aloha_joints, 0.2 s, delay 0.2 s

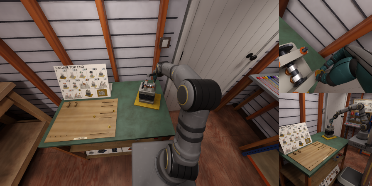R joints 11 22 13 97 -11 26 9, 581 4 227, -1 0 -100, 100 -3 -1, 2, tips 12 30 105, 13 50 106, 6 38 59. Torso joints 577. Base. Camera 17 154 746, 65 -4 -76, -6 -100 0
[0.198, 0.375, 0.220, 1.686, -0.196, 0.456, 0.159, 0.02, 0.012, 0.030, 0.105, 0.013, 0.050, 0.106, 0.006, 0.038, 0.059, 0.577, 0.000, 0.000, 0.000]

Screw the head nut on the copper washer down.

[0.198, 0.375, 0.220, 1.686, -0.196, 0.457, 0.160, 0.10, 0.009, 0.026, 0.105, 0.017, 0.055, 0.106, 0.006, 0.038, 0.058, 0.577, 0.000, 0.000, 0.000]
